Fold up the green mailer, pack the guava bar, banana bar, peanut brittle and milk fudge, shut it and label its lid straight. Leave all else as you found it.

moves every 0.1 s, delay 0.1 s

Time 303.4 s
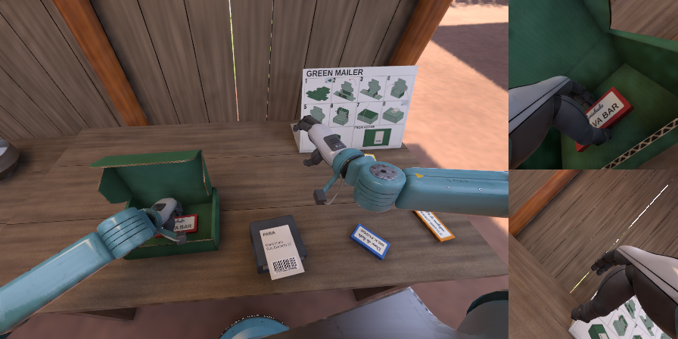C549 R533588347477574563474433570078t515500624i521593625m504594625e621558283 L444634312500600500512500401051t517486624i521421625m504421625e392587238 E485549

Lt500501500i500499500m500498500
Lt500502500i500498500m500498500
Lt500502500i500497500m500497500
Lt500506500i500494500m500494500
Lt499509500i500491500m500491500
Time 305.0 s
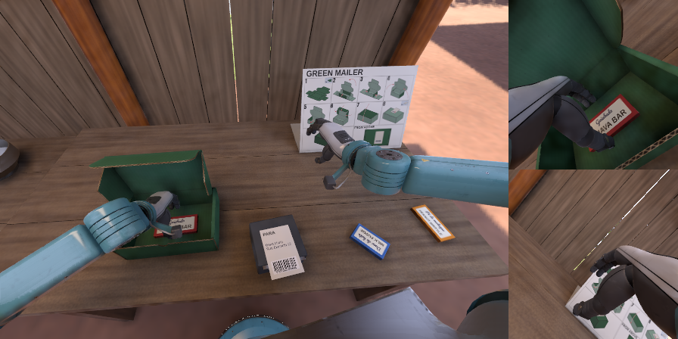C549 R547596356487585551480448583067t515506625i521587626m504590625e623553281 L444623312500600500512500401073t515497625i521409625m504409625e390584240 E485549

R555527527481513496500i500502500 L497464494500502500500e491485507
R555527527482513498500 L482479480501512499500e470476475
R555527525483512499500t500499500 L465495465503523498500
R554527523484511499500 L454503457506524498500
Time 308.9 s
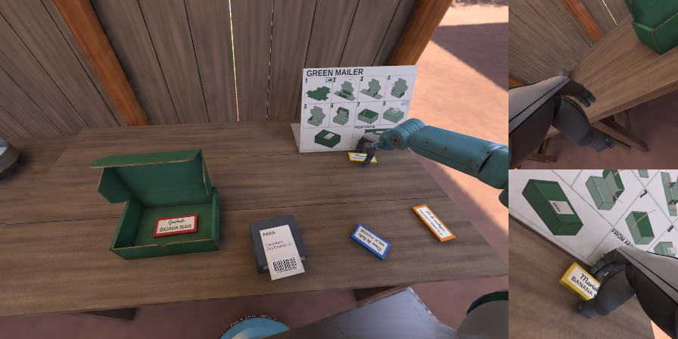C549 R604634382500600500512500599061t515509624i521585625m504585625e614560291 L377612241495599513539514409073t515497625i521409625m504409625e387510169 E485549

Rt500512500i500488500m500489500
Rt500512500i500488500m500488500
Rt500501500i500499500m499500500
Rt500504500i500498500m500501500
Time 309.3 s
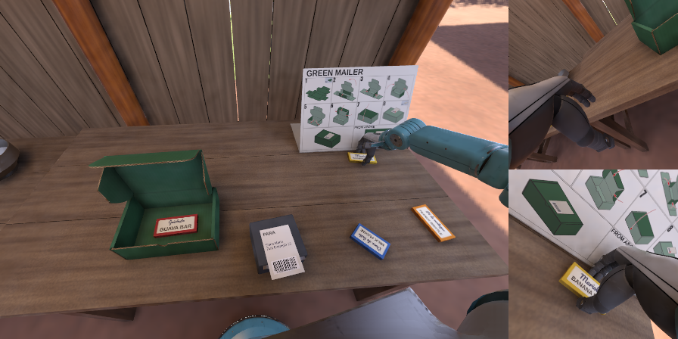C549 R604634382500600500512500599044t515516625i521576625m504576625e614560291 L377612241495599513539514409073t515497625i521409625m504409625e387510169 E485549

Rt500508499i500496500m500499500
Rt501511498i499493499m500496499
hold
Rt501510498i500491498m500495499
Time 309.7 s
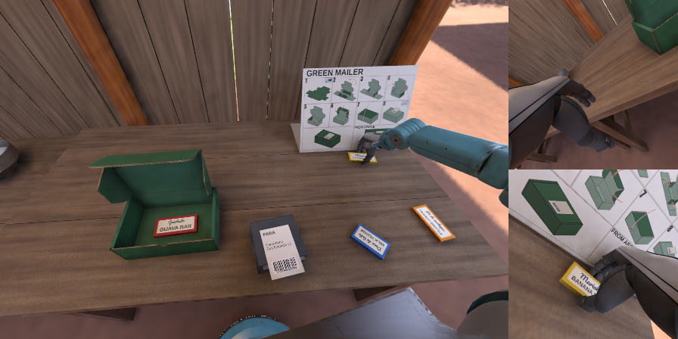C549 R604634382500600500512500599041t515519624i521575625m504576625e614560291 L376612241495599513539514409073t515497625i521409625m504409625e387510169 E485549

hold
R500495498
R500483496t500510499
R501472496
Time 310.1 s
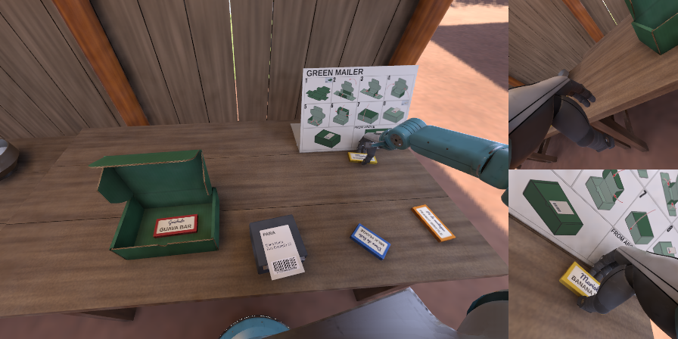C549 R604634382500600500512500599041t515519624i522574625m504575625e614559291 L376612241495599513539514409073t515497625i521409625m504409625e387510169 E485549

R500469494
R500477495
R500488498
Ri499493499
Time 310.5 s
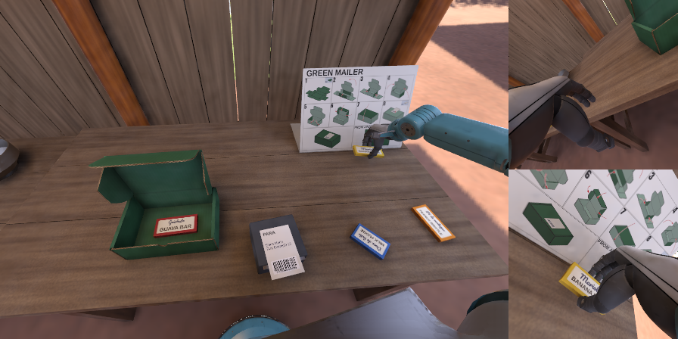C549 R604622380500600500512500599041t515518624i522574625m504575625e619554288 L376612241495599513539514409073t515497625i521409625m504409625e387510169 E485549

hold
hold
R477497489498498500500
R453494477496496501500
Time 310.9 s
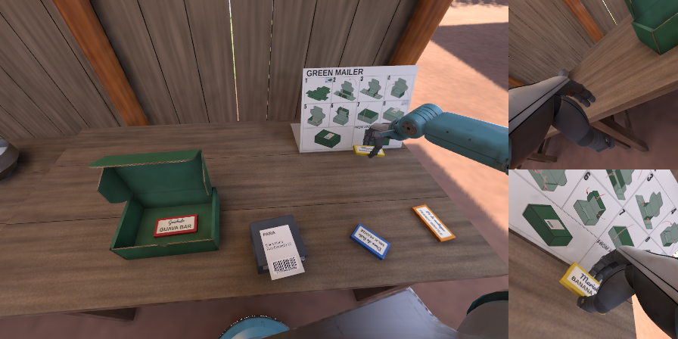C549 R604622380500600500512500599041t515518624i521574625m504575625e619554287 L376612241495599513539514409073t515497625i521409625m504409625e387510169 E485549

R442492472495496501500
R443492472495497501500e499497502
R443492472496497501500e496499506
R444493471496498500500e493503508
